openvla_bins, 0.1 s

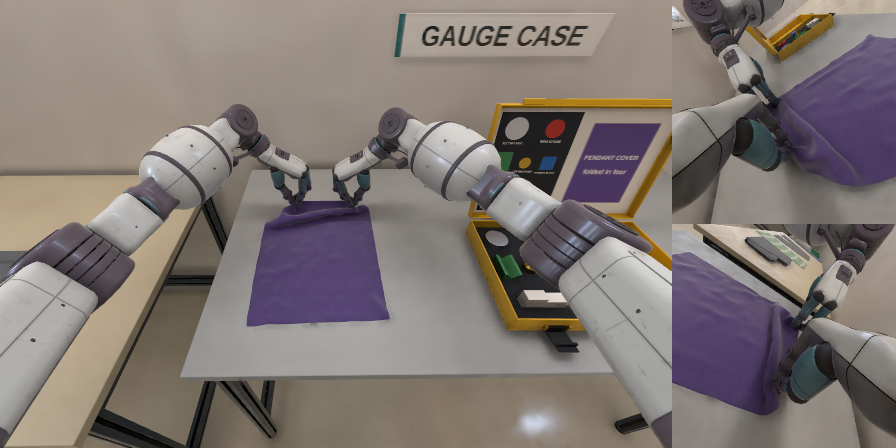R 39 -69 853, -2 71 70, -100 -4 1, 0, tips 19 43 151, 30 54 152, 4 57 152. L -123 -74 847, 3 72 70, -100 5 0, 0, tips 22 -52 152, 31 -68 155, 6 -62 152. Base. Head 0 45. Camera 592, 0 -71 -70

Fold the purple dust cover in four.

128 128 130 128 128 128 0 128 128 128 128 128 128 128 128 128 128 128 130 128 128 128 0 128 128 128 128 128 128 128 128 128 128 128 128 128 128
